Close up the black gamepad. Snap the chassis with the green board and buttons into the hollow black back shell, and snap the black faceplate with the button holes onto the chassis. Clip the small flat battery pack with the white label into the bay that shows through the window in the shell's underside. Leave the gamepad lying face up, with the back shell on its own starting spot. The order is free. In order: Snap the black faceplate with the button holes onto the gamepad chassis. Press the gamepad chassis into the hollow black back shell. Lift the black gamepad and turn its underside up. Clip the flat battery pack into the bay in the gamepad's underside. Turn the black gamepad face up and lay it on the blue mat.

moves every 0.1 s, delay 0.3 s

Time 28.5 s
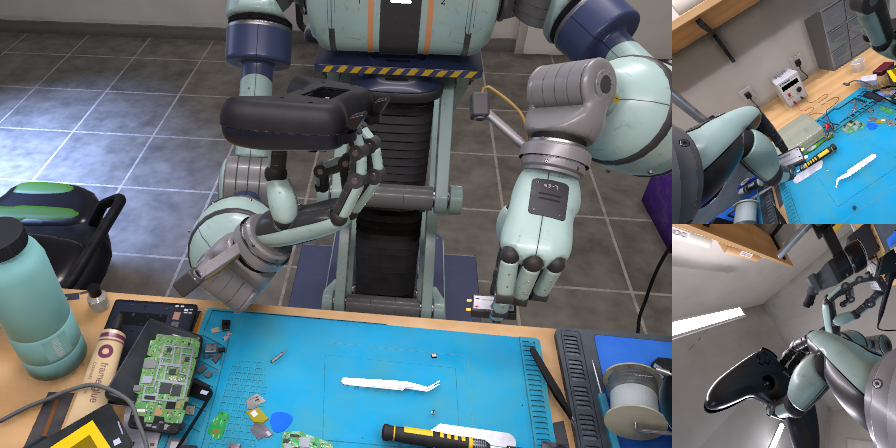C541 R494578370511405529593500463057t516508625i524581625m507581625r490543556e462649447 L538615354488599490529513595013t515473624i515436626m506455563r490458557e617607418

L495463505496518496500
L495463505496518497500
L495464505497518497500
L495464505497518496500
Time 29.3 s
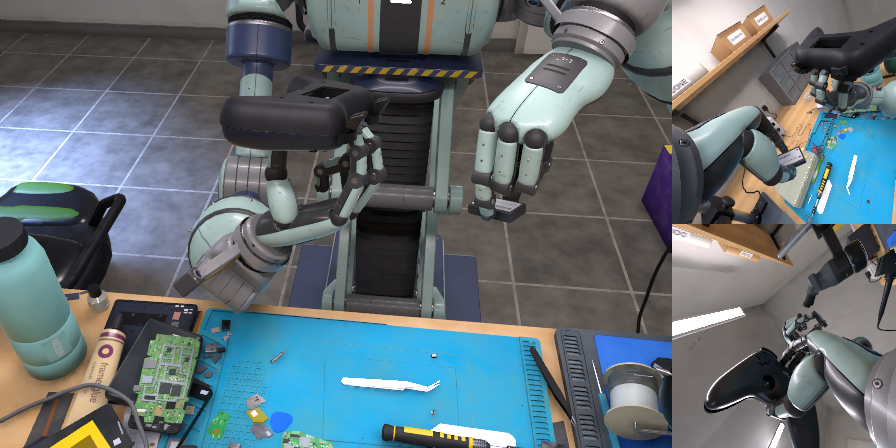C541 R494578370511405529593500463057t516508625i524581625m507581625r490543556e462649447 L534586356492599485574516566013t515473624i515436626m506455563r490458557e612592414

L488472510496518496500t501489498i502511497
L486474511497518496500t501490498i501509497
L483476513497518496500t501491498i501508498
L481477515496518496500t501490498i501509497
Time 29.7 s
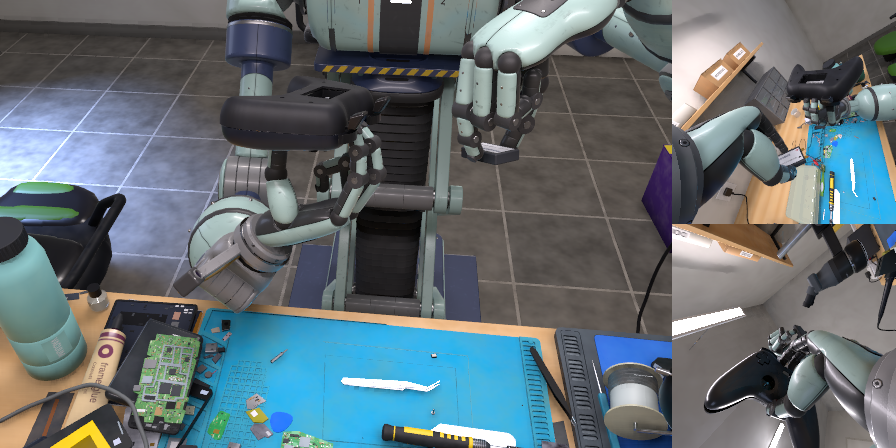C541 R494578370511405529593500463057t516508625i524581625m507581625r490543556e462649447 L530571359494598481591513539013t515474624i515437625m506455563r490457556e604580411

L478480517496518496500t501488498i502511497e474481499
L475482518496517496500t501491498i501509498
L473485519496517496500t501490498
L472487521496518496500t501491498e470483501
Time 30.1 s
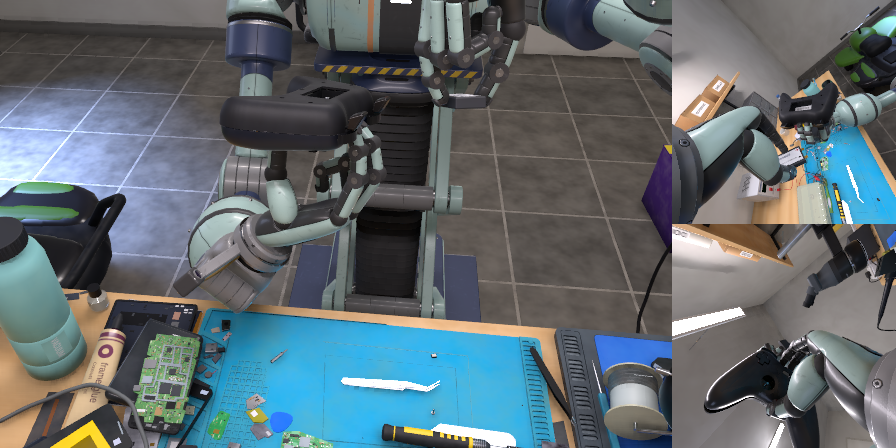C541 R494578370511405529593500463057t516508625i524581625m507581625r490543556e462649447 L521562364494597478599509512013t515474625i515437625m506455563r490457556e595572410

L471489521497518496500t501492498e473480504
L471489521497518496500t501491498i502510497
L473489520496517497500t501489497i502512496
L475490519497515497500t500491498i501510497m500500499e474482508
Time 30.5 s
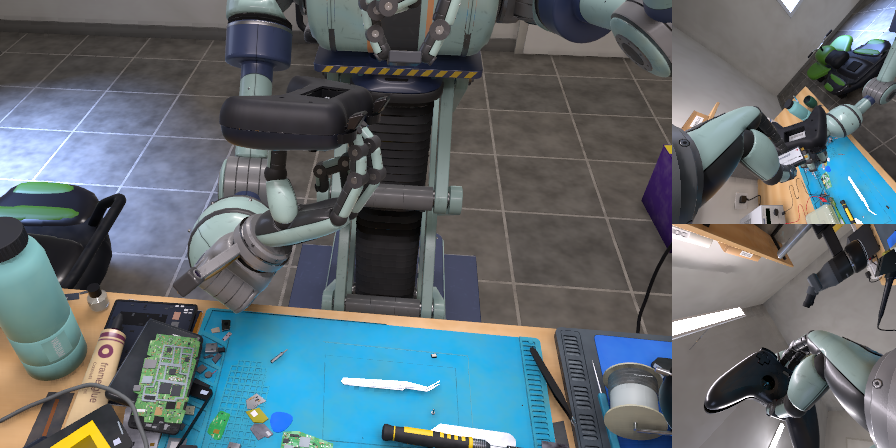C541 R494578370511405529593500463057t516508625i524581625m507581625r490543556e462649447 L510557371494596474599503488013t515473625i515436626m506455563r490457556e587566411

L482493514498511498500i501508498
L490495510498507499500t500490498i501509498
L496498506t501491498i501508498
Lm500500501
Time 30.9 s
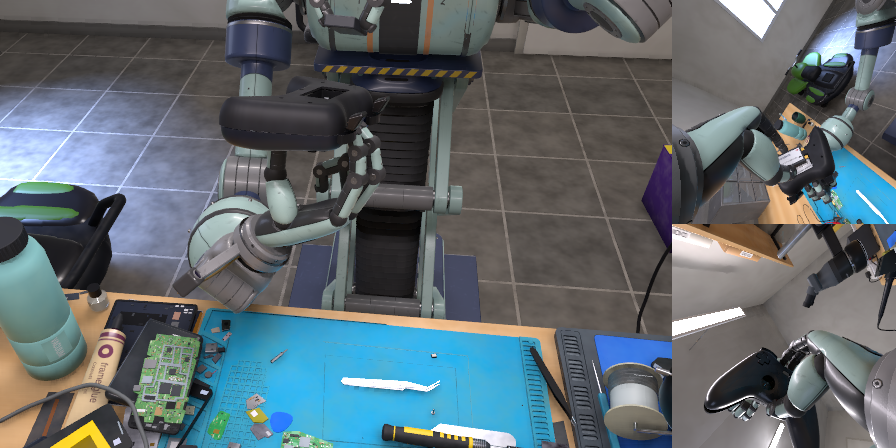C541 R494578370511405529593500463057t516508625i524581625m507581625r490543556e462649447 L498552379492596472593497463013t515474625i515437625m506455563r490457556e575555414

L500500502500500500500
hold
hold
hold
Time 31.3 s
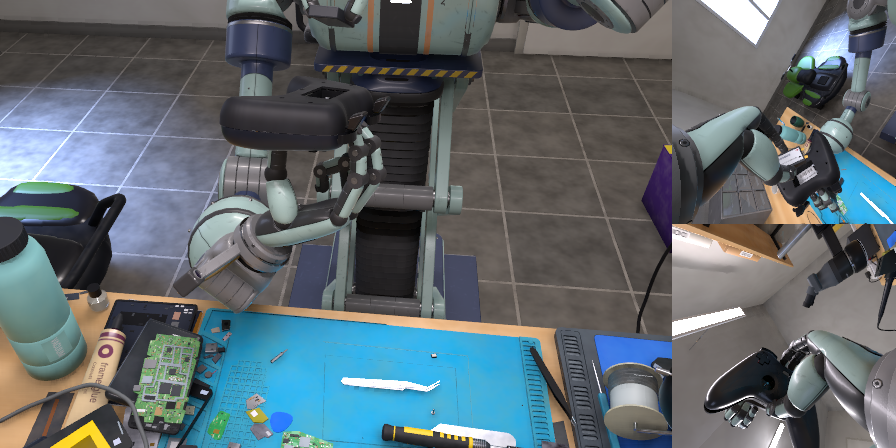C541 R494578370511405529593500463057t516508625i524581625m507581625r490543556e462649447 L497552379492595471592496461013t515474625i515436625m506455563r490457556e573555414

L501499502
L501501501
L499508497
L498517491500500501500
L497521489500499501500
L498519490500499501500
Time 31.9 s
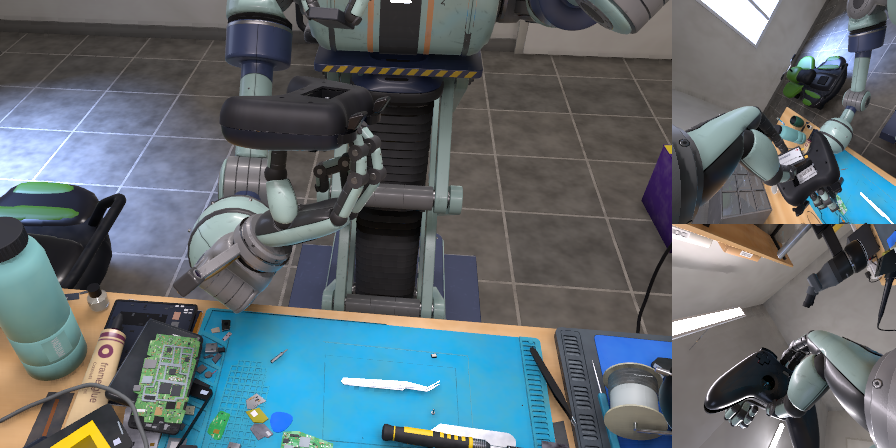C541 R494578370511405529593500463057t516508625i524581625m507581625r490543556e462649447 L497552379491595471592496461013t515474625i515436625m506455563r490457556e573555414

L499516494
L499513498
L499509500
L500506500
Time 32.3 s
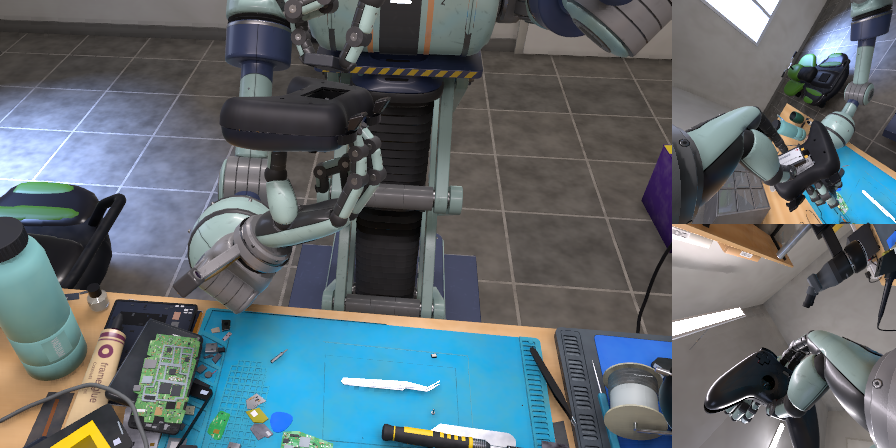C541 R494578370511405529593500463057t516508625i524581625m507581625r490543556e462649447 L495561374491595471592498461013t515474625i515436625m506455563r490457556e574561412

L501505500
L501505501
hold
Lt500491498i502510497
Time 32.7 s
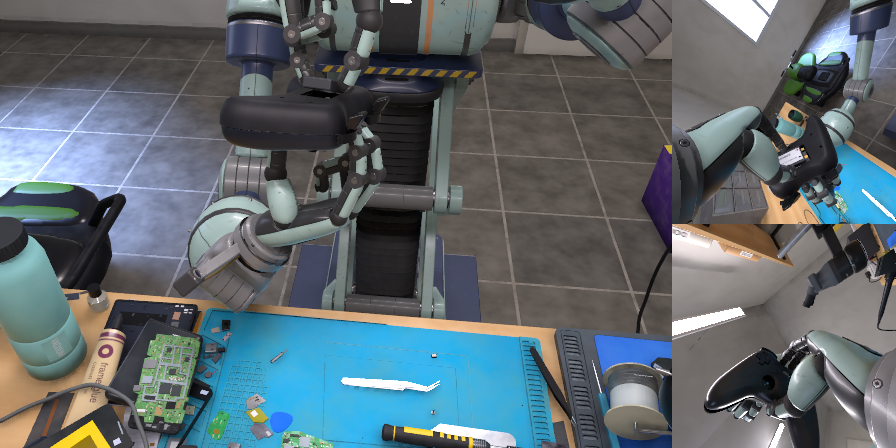C541 R494578370511405529593500463057t516508625i524581625m507581625r490543556e462649447 L495565372490595471592498461013t515474625i515436625m506455563r490457556e574564411

L500500502t500489497i502512496
Lt500487497i502513496
Lt501485496i502515495
Lt502483496i503516495m500500499
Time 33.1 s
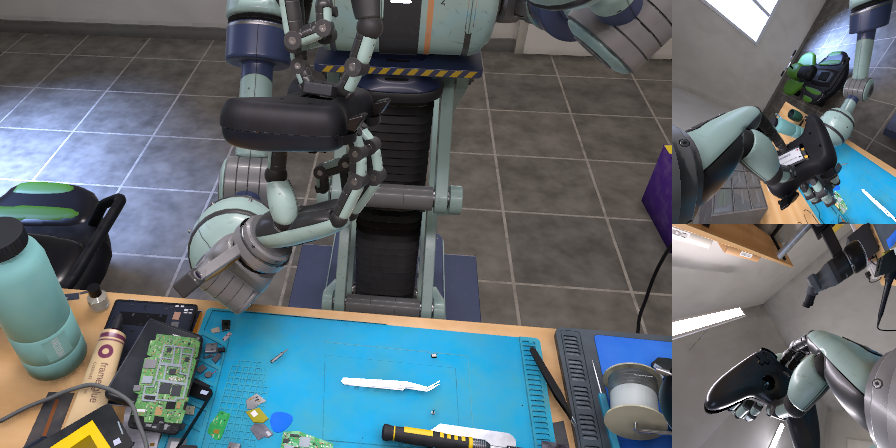C541 R494578370511405529593500463057t515508625i524581625m507581625r490543556e462649447 L495566372490595471592498461013t515474625i515437625m506455563r490457556e575565411

Lt502482495i503518494
Li503517494
hold
hold
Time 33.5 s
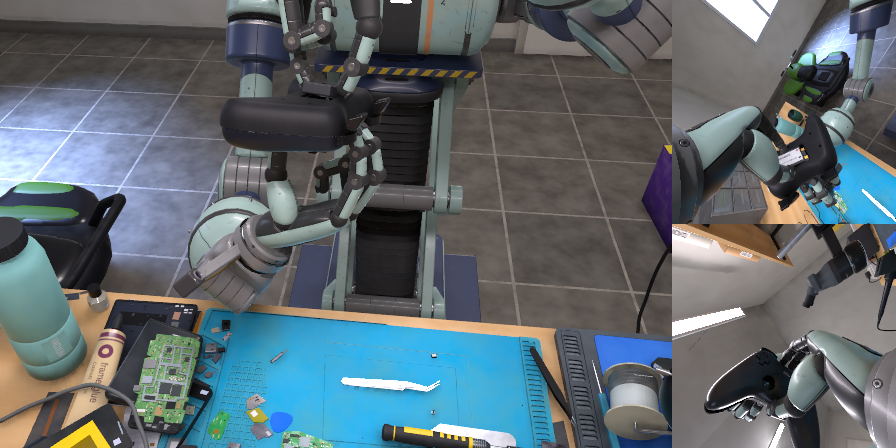C541 R494578370511405529593500463057t515508625i524581625m507581625r490543556e462649447 L495566372490595471592498461012t515473625i516437625m506455563r490457556e575565411

Lt501487497i502513496
Lt500495499i500505499
Lt500501500i500499500
hold
Li500499500
Lt500501500i500499500
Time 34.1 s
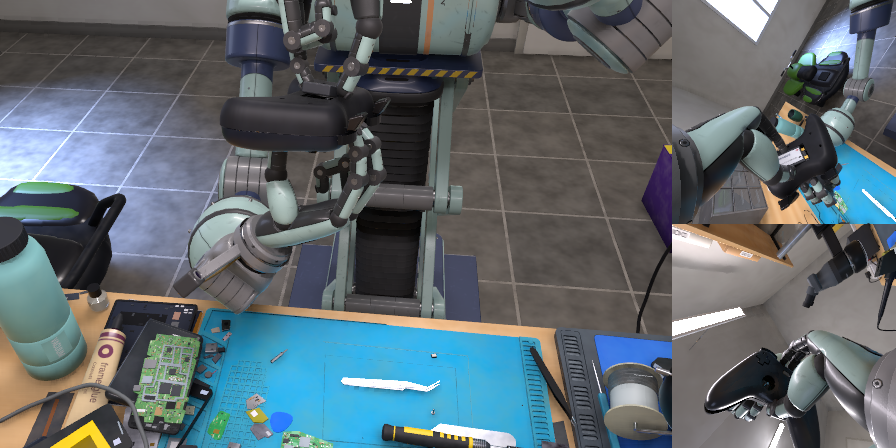C541 R494578370511405529593500463057t515508625i524581625m507581625r490543556e462649447 L495566372490595471592498461013t515474625i515437625m506455562r490457556e575565411

Lt500503500i500497500
Rt505543490 Lt500504500i500495500
Li500495500
Lt500501500i500495501
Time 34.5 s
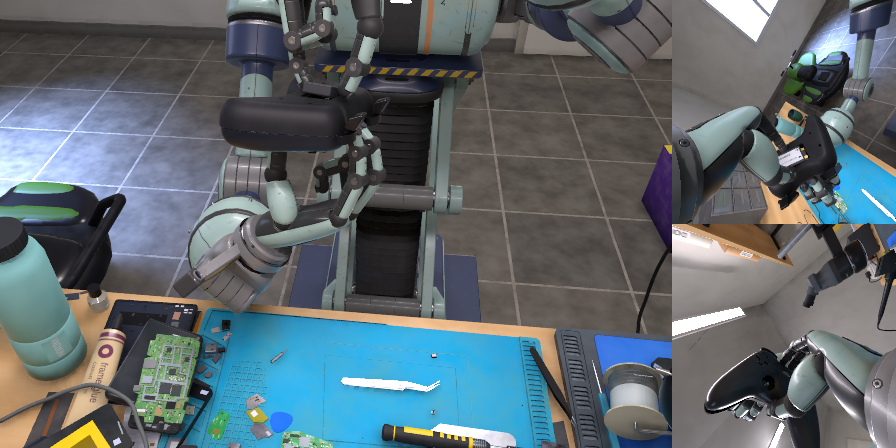C541 R494578370511405529593500463057t515508625i524581625m507581625r490543556e462649447 L495566372490595471592498461016t515476625i515435625m506455562r490457556e575565411

Lt500499500i500496501
L501497503i500496501
L501494505
L501491506m500500502r500501502
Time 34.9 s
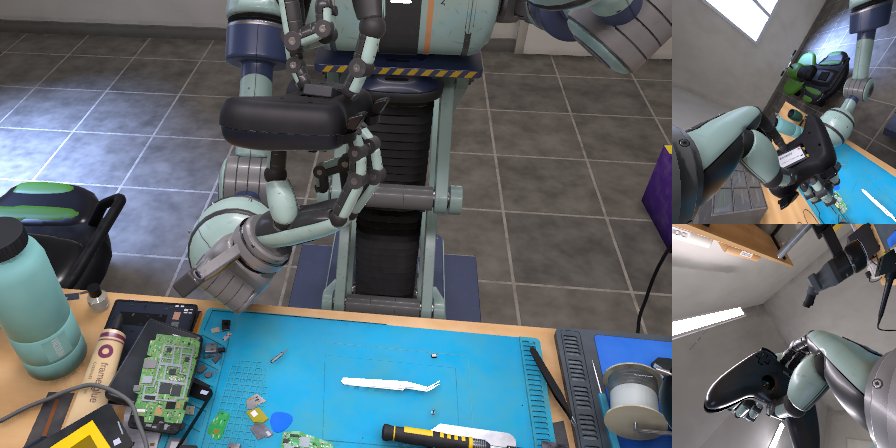C541 R494578370511405529593500463057t516508625i524581625m507580625r490543556e462649447 L495566372490595471592498461020t515479625i516432625m506455562r490457556e575565411

L501490506i500501500m500501506r500501505
L500492505t500499500m500502507r500501505
L500495504m500501507r500501506
Lm500500506r500501505
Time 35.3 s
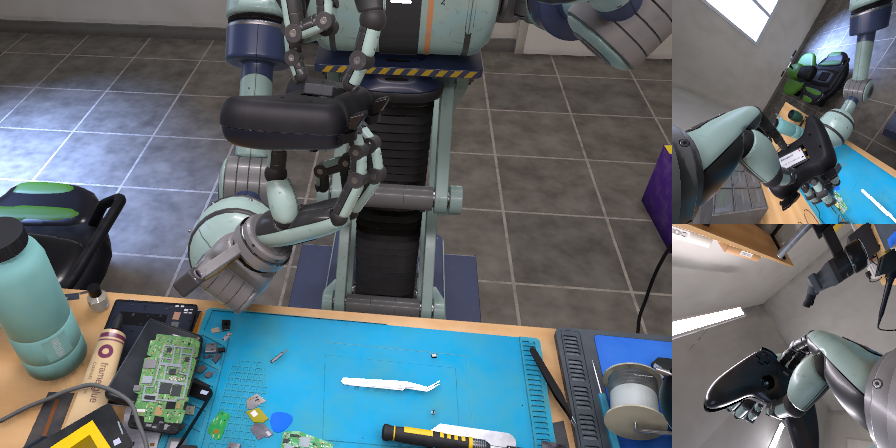C541 R494578370511405529593500463057t517508625i524581625m507580625r490543556e462649447 L495564373491595471592497461021t515478625i516429626m506455563r490457556e575564411

Lm500500502r500501504
Rt502543490 Lm500500502
Lm500500502
Lr500500501
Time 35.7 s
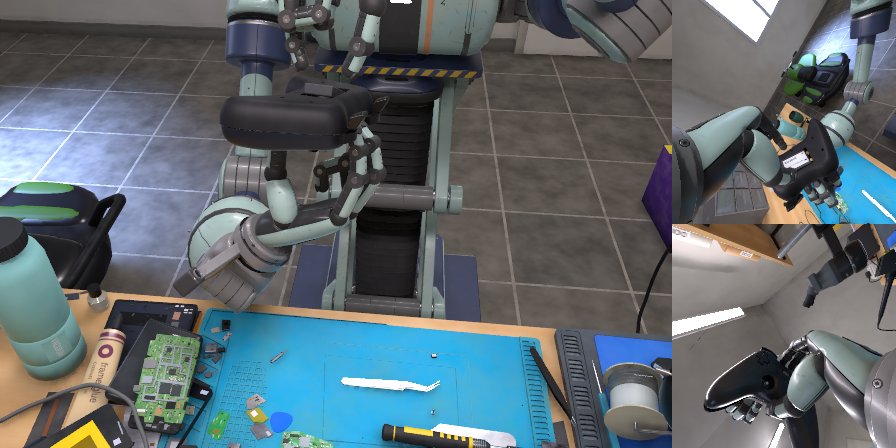C541 R494578370511405529593500463057t517508625i524581625m507580625r490543556e462649447 L495562374491595471592498461019t515477625i516430626m506457572r490459564e574562412

hold
hold
hold
hold
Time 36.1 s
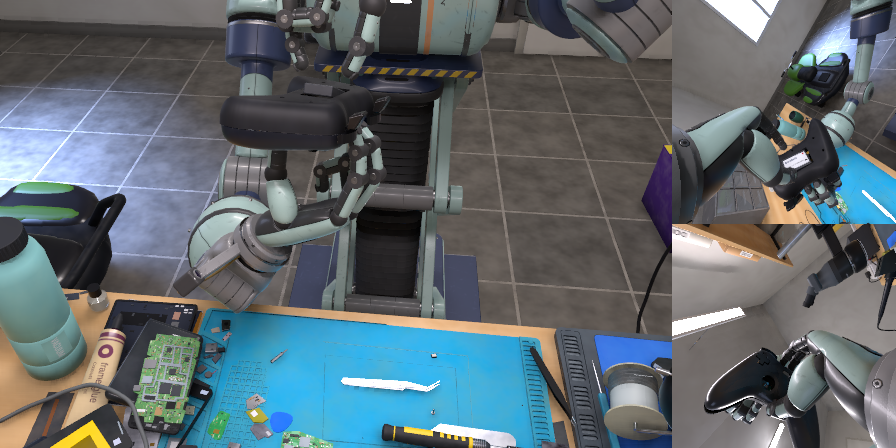C541 R494578370511405529593500463057t515508625i524581625m507581625r490543556e462649447 L495562374490595471592498461019t515477625i516430626m507457574r490460566e574562412

L501500503
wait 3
L503499505499501501500t500496500i499504500
L505499507t500494500i499505500
L504499505499501500500t500494500i500506500
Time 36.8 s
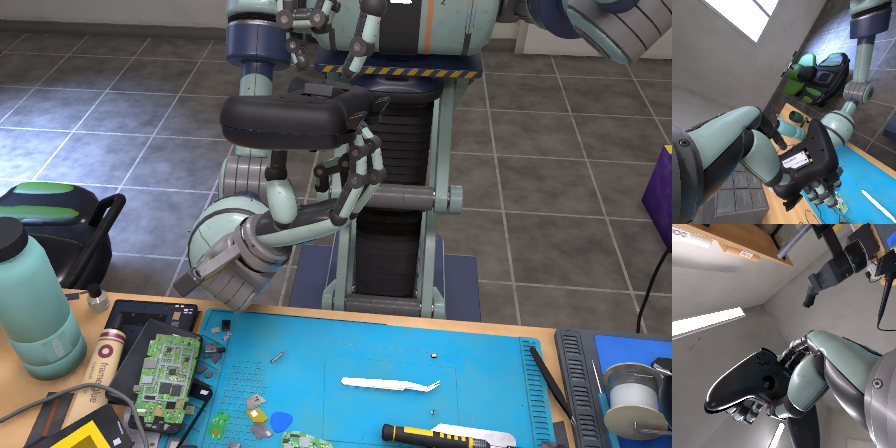C541 R494578370511405529593500463057t515508625i524581625m507581625r490543556e462649447 L495562374490595471592498461019t515477625i516430626m507457574r490460566e574562412

L501500503t500494500i501506500
Lt500495500i501506500
L500501502t500495500i501506500
L501501502t500495500i500506500
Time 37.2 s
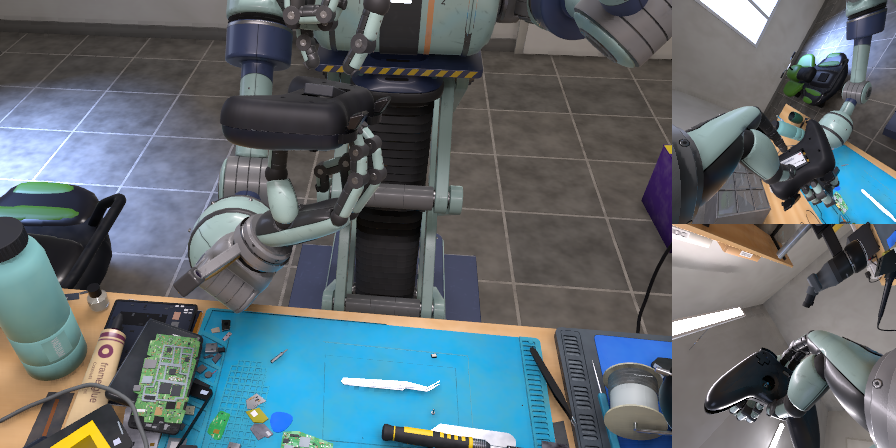C541 R494578370511405529593500463057t515508625i524581625m507581625r490543556e462649447 L497562375490595470592497460010t515471625i515435626m507457574r490460566e576563411

L501502501t500495500i500506500
L500504501t500495500i501506500
L499506500t500494499i501506499e498503500
L499506500t500494499
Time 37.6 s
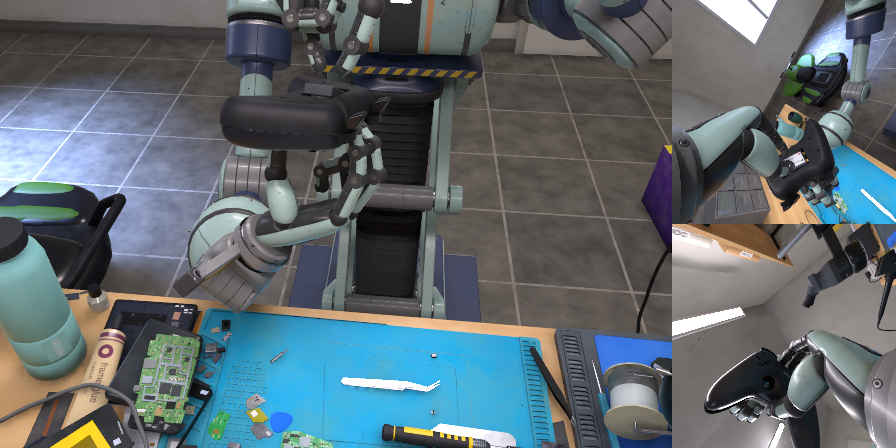C541 R494578370511405529593500463057t515508625i524581625m507581625r490543556e462649447 L497562375490595470592497460001t515465625i516442626m507457574r490460566e576564411

Rt505543490 L500506500t500498499i500503499
L500506500t500494498i501507498m500500499r500500499
L500507500t501488496i502513495m500500497r500500497
L500508499t502484494i503517493
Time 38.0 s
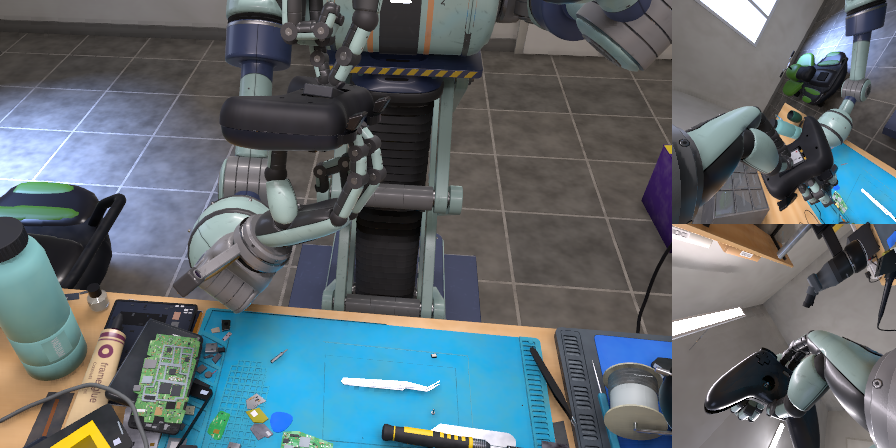C541 R494578370511405529593500463057t515508625i524581625m507581625r490543556e462649447 L496565374490595470592497460000t515460624i517448626m507457574r490460566e577564411

L500510499t502484494i503517493m500500497r500500497
L500508499m500500497r500500497
L500504500t502484494m500500497
L501497503m500500497r500500497
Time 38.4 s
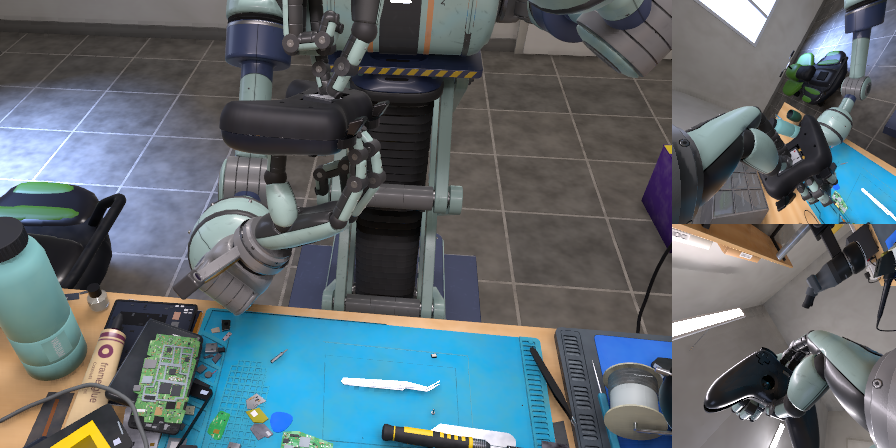C541 R494579370511405528593500463057t516508625i524581625m507580625r490543556e462649447 L496568373489595470592497460000t515459624i518450625m507457571r490459563e577566410

L502490506m500500497r500500497
Rt502543490 L502484508m500500497
L502480509t503486495i502515494m500500497r500499497
L501480509t502484494i502516493m500500497
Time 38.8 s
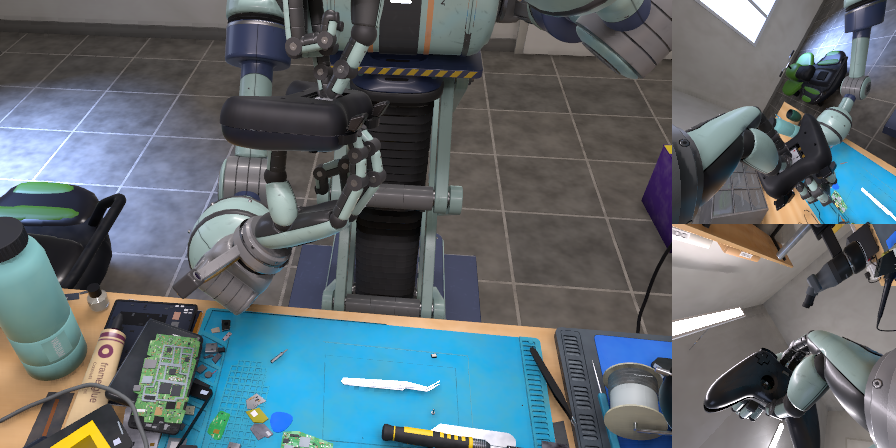C541 R494578370511405529593500463057t517508625i524581625m507580625r490543556e462649447 L496566373490595470592497460000t514459624i518450625m507457567r490459559e577565411

L501483509t503483494i503517493m500499498
L501488507t503484494i503514494r500499499
L502493505t503483494i503515494m500498499r500498499
L501496503t502492499i501504499m500499501r500499501
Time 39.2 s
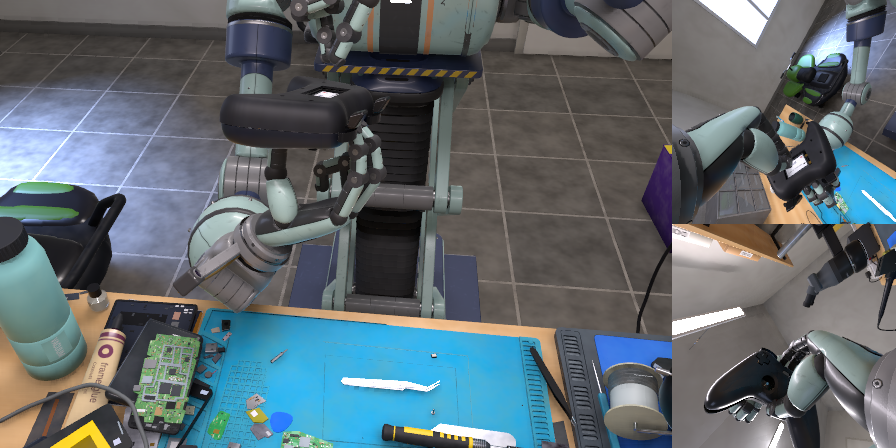C541 R494578370511405529593500463057t516508625i524581625m507580625r490543556e462649447 L497559376490595470592497460000t514460624i517451625m507457564r490458557e576562412

Lt502492498m500500504r500501504
Lt502496499i500499500m500501506r500502505
Lt501493498i500503499m500501506r500502506
Lt501491498i500506498r500501503
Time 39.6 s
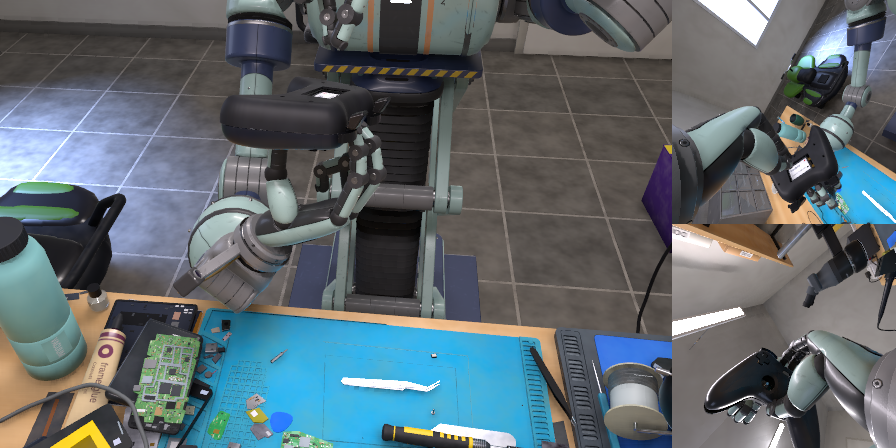C541 R494578370511405529593500463057t516508625i524581625m507580625r490543556e462649447 L497557377490595470592497460000t514461625i517451625m507455564r490457557e575559413

Lt501494499i500502500m500500502r500500502
Lt502488496i501508497
Lt502489496m500500499r500500499
Lt501496499i500502500
Lt502497499i500499500m500500501r500500501
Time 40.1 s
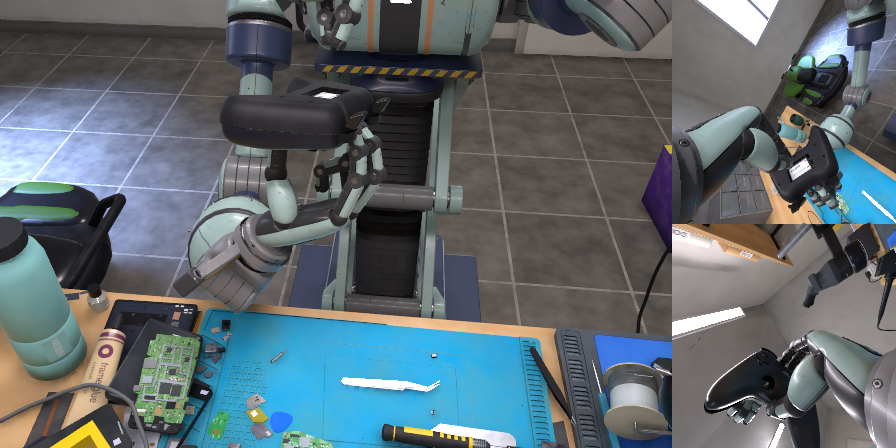C541 R494578370511405529593500463057t516508625i524581625m507580625r490543556e462649447 L497557377490595470592497460000t514460625i517449625m507456570r490459563e575559413

Lm500500503r500500503
Lt501496499
Lt501496499m500500503
Lr500500501
hold
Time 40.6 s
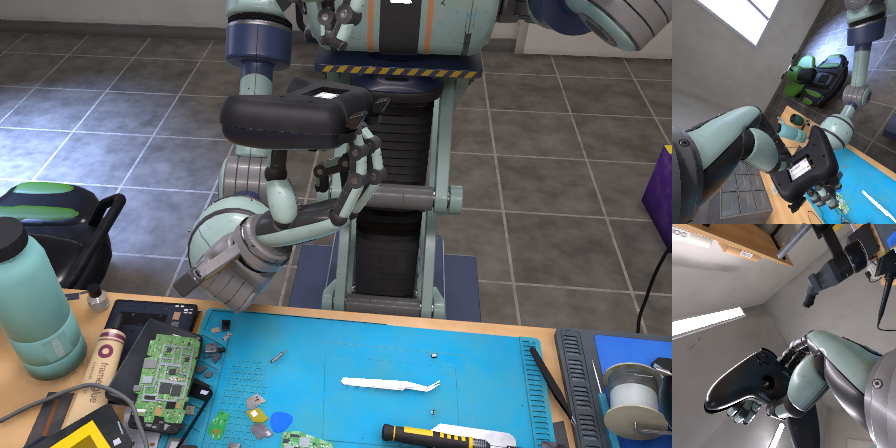C541 R494578370511405529593500463057t516508625i524581625m507580625r490543556e462649447 L497557377490595470592497460000t514461625i517450625m507456571r490459563e575559413

hold
hold
hold
hold
Lr500500501
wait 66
R500499502498501502500 L512497504
R501501502497503504500 L525495506t501504501i499492502
R502503502494505507500 L538494508t501524502i498471503e529502499
R502504503492507510500 L545495509500499500500t501539501i497456501e539500502
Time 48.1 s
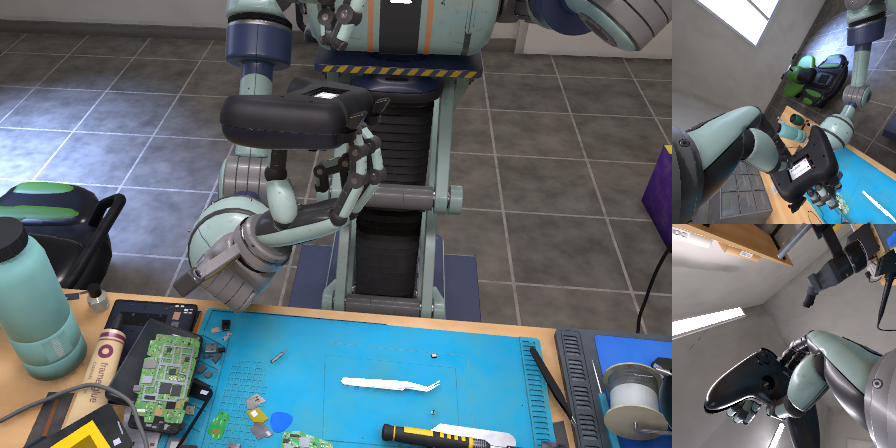C541 R494578370512405529593500463057t516508625i524581625m507580625r490543556e461648447 L497557377490595470592497460000t514461625i517450625m507456574r490459566e577560412

R501505503490508511500 L544498508503493501500t500539498i499463499e538505502
R501506503490509512500 L538504507505488501500t500525497i500473497e532511501
R500507502490509513500 L534509506506485501500
R501507503489509513500 L533512505507483500500
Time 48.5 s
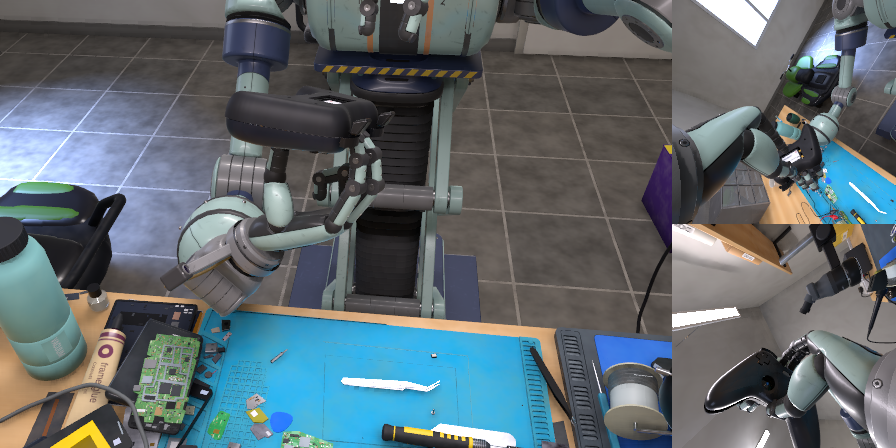C541 R494580370523409535590506456057t516508625i524581625m507580625r490543556e458647446 L512555379490595469592497461024t515480628i515428629m507456574r490459566e589560413

R502506503489509513500 L534513505507483500500
R502506504489509513500 L534513505507483501500
R501506504489509513500 L534513505507483501500
R501506503489509513500 L533513505507483501500
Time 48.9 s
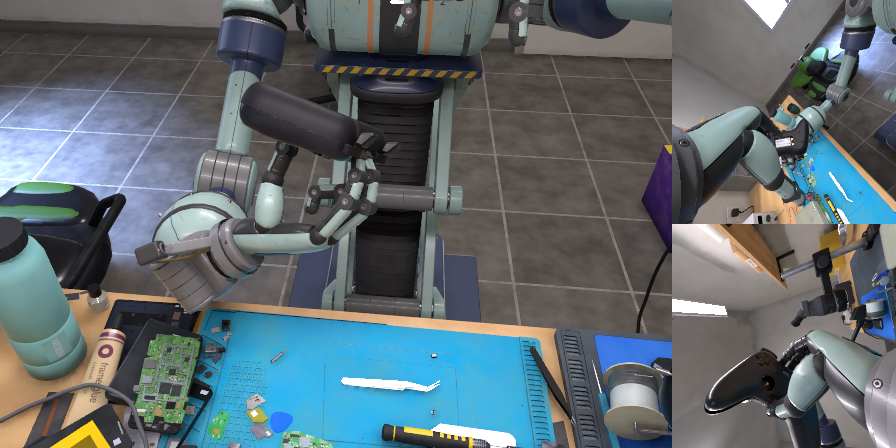C541 R495584371544422544581514444057t515508625i524581625m507581625r490543556e452645445 L527558381494597476598501481061t515505625i515401626m507456574r490459566e606564415

R501505503489509512500 L533513505506483501500
R502505504490509512500 L534513504506484500500e527511513
R502506504490509513500 L534513504507484500500
R502506504489509513500 L533513505507483501500
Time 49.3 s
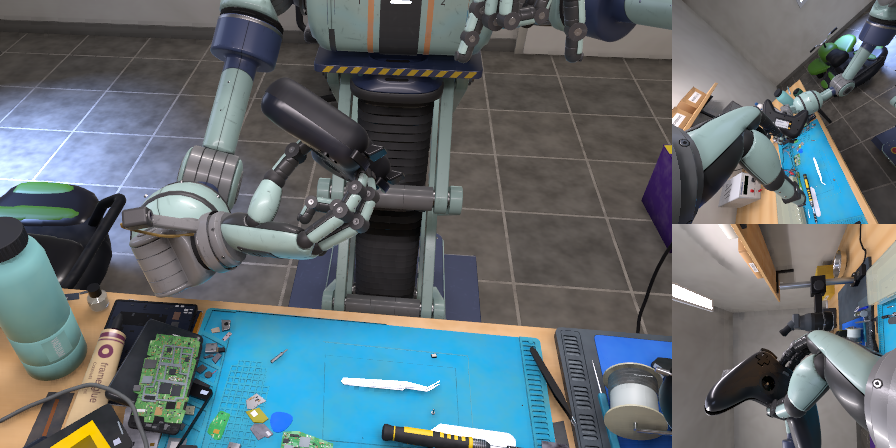C541 R497589372566443549568518429057t515508625i524581625m507581625r490543556e445643445 L544566383499599486599503511062t515505625i515401626m507456574r490459566e624572421

R502506504489509512500 L531512504506484501500
R502506504489509512500t506543490i497478495m499480495 L527510503505487500500
R502506503490509512500 L519507503503491500500
R502506503490510512500 L511504503502494500500
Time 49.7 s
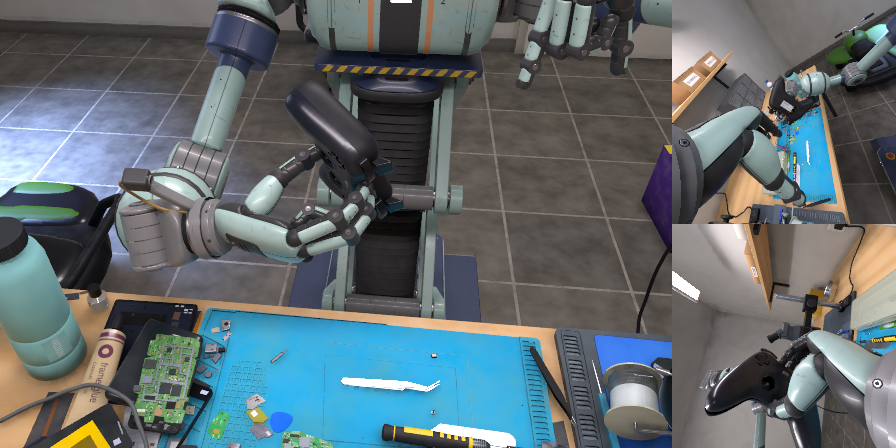C541 R498593373581465546554518418057t515508625i524580625m507581625r490543556e439642447 L559572385500600495593502536062t515505625i515401626m507456574r490459566e636575429

R502506504489510513500
R503506504489509513500 L501499502
R503505504490509512500
R503506504490509512500
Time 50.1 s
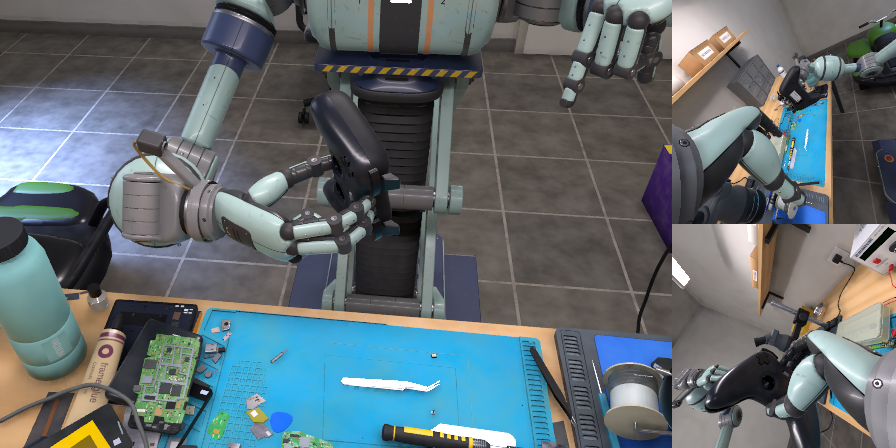C541 R500597373592488537539513409057t516508625i523581625m506580625r490543556e434642450 L566575386500600500588500547062t515505625i515401626m507456574r490459566e640577432

R504507504490508513500t503543490
R504508504492507514500
R506510503495506516500
R507512502497505518500
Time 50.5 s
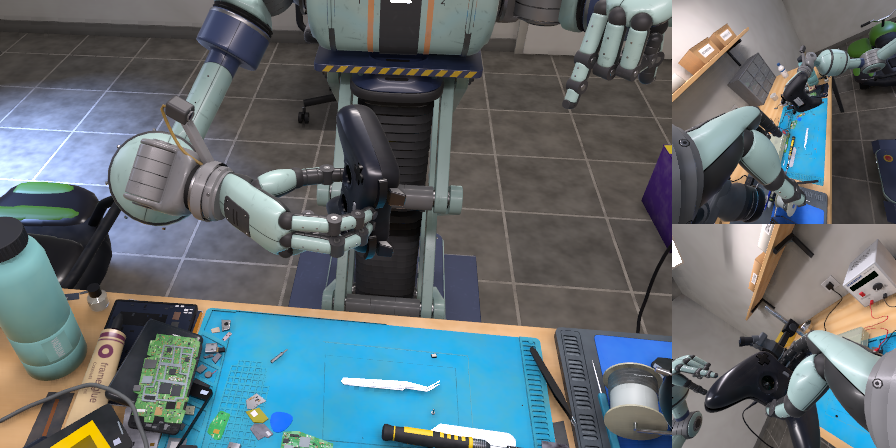C541 R501601374596508527526505404057t516508625i523581625m506580625r490543556e430642453 L566575386500600500588500547062t515505625i515401626m507456574r490459566e640577432

R508513503498505518500
R508513503498505518500
R508513502498505518500
R508513502498505518500
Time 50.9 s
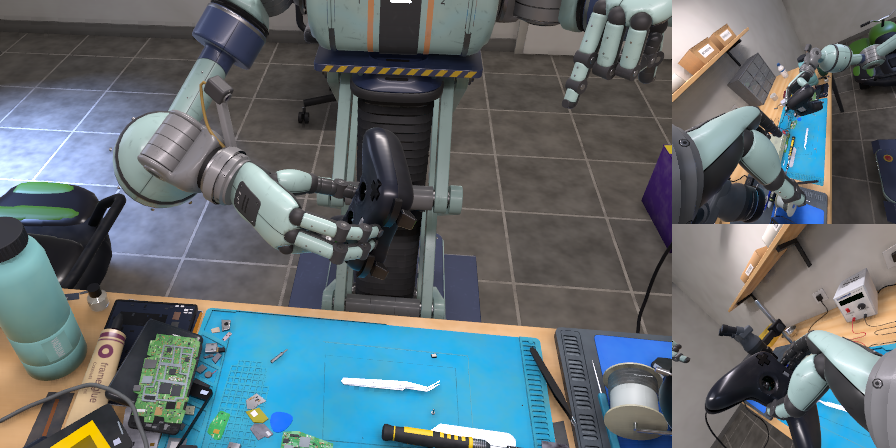C541 R503607374593533516517501401057t515508625i523580625m506581625r490543556e425639453 L566575386500600500588500547062t515505625i515401626m507456574r490459566e640577432

R509514502499504518500
R510514502499504518500
R510514501498505518500
R510514501498505518500
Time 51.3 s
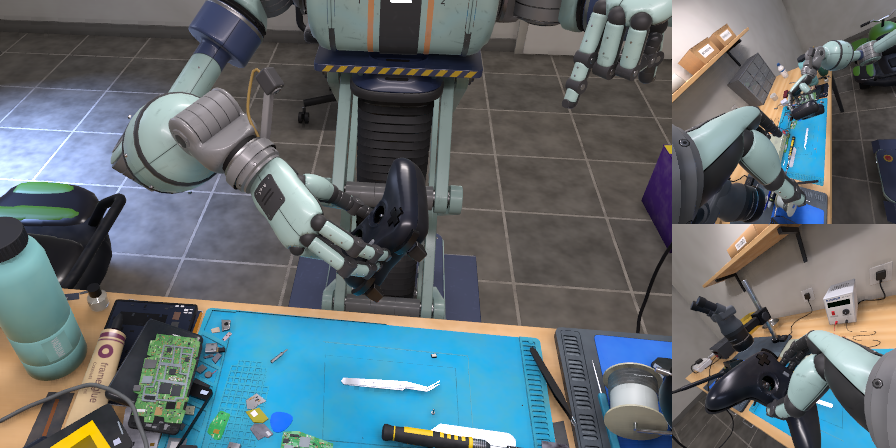C541 R506616374579560507508502400057t515508625i523580625m506581625r490543556e424633449 L566575386500600500588500547062t515505625i515401626m507456574r490459566e640577432

R510514502498505518500
R510514502498504518500
R510514501498504518500
R511515501498505518500
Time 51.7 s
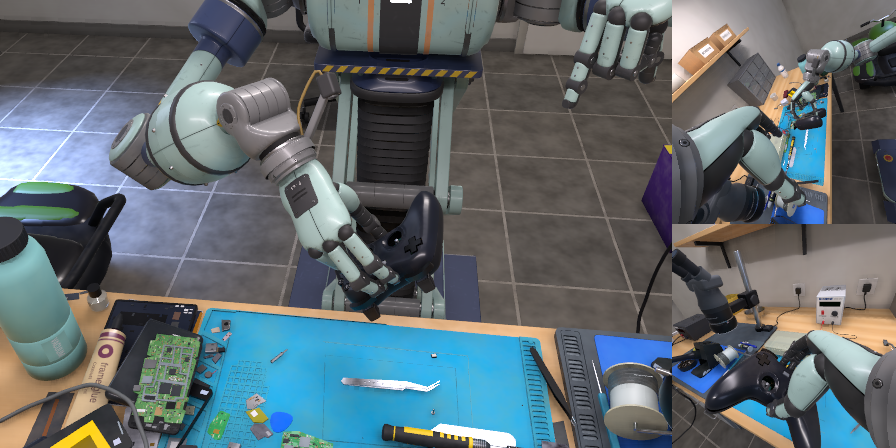C541 R510624373560580501500501400057t515508625i523580625m506581625r490543556e427628443 L566575386500600500588500547062t515505625i515401626m507456574r490459566e640577432

R511515502498505518500
R510515502498505518500e520490485
R510515501498504518500t503543490e522491486
R510515501499504518500e525492487
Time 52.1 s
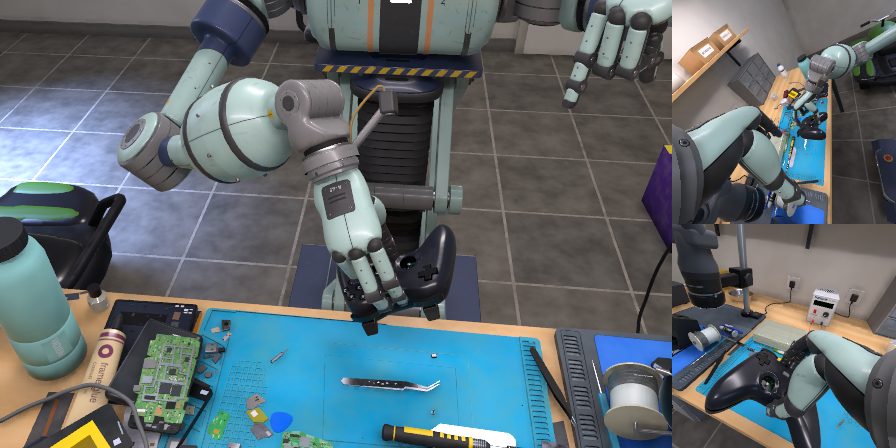C541 R513632373536593495493497400057t515508625i523580625m506580625r490543556e434625437 L566575386500600500588500547062t515505625i515401626m507456574r490459566e640577432

R510514501499504517500e525492488
R508514501498504515500e522493490
R505515501499503509500
R503517502
